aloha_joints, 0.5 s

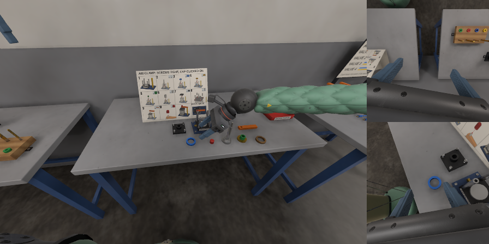R joints 104 52 -106 134 -78 41 -15, 546 -32 110, 0 64 -77, 100 1 0, 69. L joints 12 121 3 99 123 -99 9, 546 656 447, 0 0 -100, 0 100 0, 110. Torso joints 569. Base. Camera 143 11 497, 76 8 -65, 10 -99 0
[0.204, 2.118, 0.046, 1.734, 2.150, -1.723, 0.165, 1.00, 1.817, 0.906, -1.857, 2.338, -1.366, 0.721, -0.254, 0.63, 0.569, 0.000, 0.000, 0.000]

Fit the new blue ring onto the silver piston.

[0.208, 2.119, 0.046, 1.737, 2.152, -1.724, 0.168, 1.00, 1.765, 0.789, -1.914, 2.286, -1.538, 0.630, -0.105, 0.63, 0.568, 0.000, 0.000, 0.000]
